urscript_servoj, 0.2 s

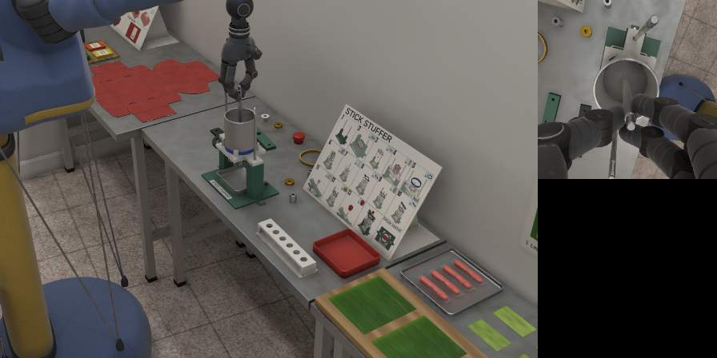R joints 117 40 -123 130 -66 8 -22, 577 -203 327, -3 -1 -100, -95 -29 3, 0, tips 0 -12 176, 15 13 178, -15 2 175. Torso joints 819. Base. Camera -200 -2009 1330, 36 75 -56, 90 -43 1
servoj([2.0397, 0.7031, -2.1553, 2.2656, -1.1591, 0.1339, -0.3911])
rq_move(255)
set_thumb([0.000, -0.012, 0.176])
set_index([0.015, 0.013, 0.178])
set_middle([-0.015, 0.002, 0.175])
set_torso([0.819])
set_base([0.000, 0.000, 0.0000])

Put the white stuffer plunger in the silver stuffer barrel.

servoj([2.0292, 0.7015, -2.1654, 2.2661, -1.1474, 0.1126, -0.3914])
set_thumb([0.000, -0.005, 0.173])
set_index([0.015, 0.000, 0.173])
set_middle([-0.015, 0.002, 0.174])
set_base([0.000, 0.000, 0.0002])
